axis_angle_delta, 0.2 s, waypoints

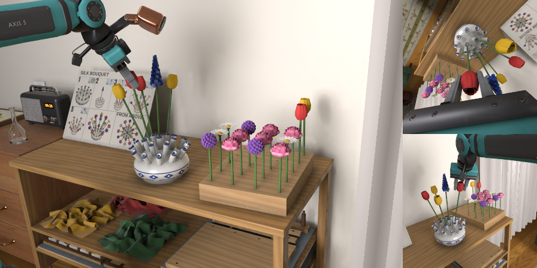R 232 412 335, 26 45 -85, -67 72 17, 34. Base. Camera 740 -611 570, -28 90 -34, 96 28 -6

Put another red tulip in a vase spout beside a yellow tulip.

position: 0.0 0.2 -0.8; gripper: 0.0
base: 0.0 0.0 0.0
